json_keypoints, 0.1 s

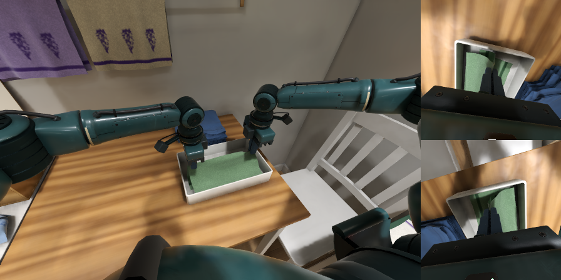R 454 -299 880, 4 -1 -100, -100 0 -4, 3. L 454 -79 880, 6 0 -100, 100 0 6, 2. Base. Head -18 42. Camera 109 -26 1298, 71 -23 -67, -31 -95 0
{"right": {"points": [449.0, -298.3, 1000.0, 465.5, -299.4, 880.6, 442.5, -299.3, 879.7]}, "left": {"points": [446.9, -79.4, 999.7, 465.3, -79.1, 880.6, 443.0, -79.1, 879.2]}, "base": [0.0, 0.0, 0.000], "head": [-0.316, 0.731]}

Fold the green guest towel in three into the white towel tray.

{"right": {"points": [476.1, -297.9, 978.3, 491.2, -298.6, 858.6, 466.1, -298.6, 858.1]}, "left": {"points": [474.8, -80.0, 977.4, 489.0, -79.8, 857.8, 468.4, -79.7, 857.1]}, "base": [0.0, 0.1, 0.000], "head": [-0.313, 0.732]}
